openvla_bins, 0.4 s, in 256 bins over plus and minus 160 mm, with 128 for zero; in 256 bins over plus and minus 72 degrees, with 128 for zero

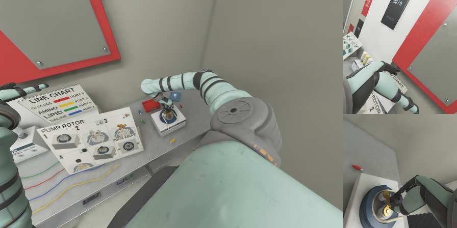R -21 -29 742, 0 62 79, 98 13 -11, 15, tips 14 21 104, 13 58 106, 6 38 53. L -396 -76 315, 9 -63 77, 99 1 -11, 81, tips 13 10 103, 18 -89 104, 3 -89 105. Base. Head -45 52. Camera 724, 0 -62 -79

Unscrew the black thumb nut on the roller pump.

128 129 127 128 172 184 60 128 124 128 128 132 128 128 128 128 128 128 128 128 128 128 255 128 128 128 128 128 128 128 128 128 128 128 128 128 128
